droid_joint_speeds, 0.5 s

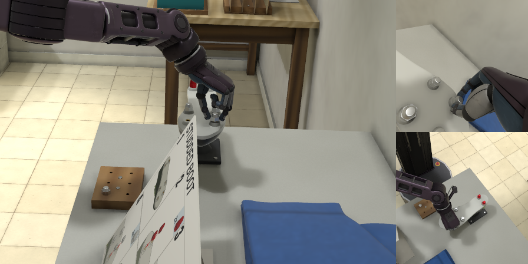R joints 92 34 -106 80 -117 52 -121, 638 -141 970, 0 0 -100, 100 1 0, 7, tips 14 25 104, 13 53 106, 6 37 59, -8 34 53, -18 33 48. Torso joints 697. Base. Camera 583 -1344 1499, 2 90 -43, 100 0 4

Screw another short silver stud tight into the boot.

[0.00, 0.00, 0.00, 0.00, 0.00, 0.00, 0.00, 0.99, -0.026, 0.017, 0.000, 0.022, -0.014, -0.002, 0.000, 0.000, 0.000, 0.000, 0.000, 0.000, 0.000, 0.000, 0.000, 0.000, 0.000, 0.000, 0.000]
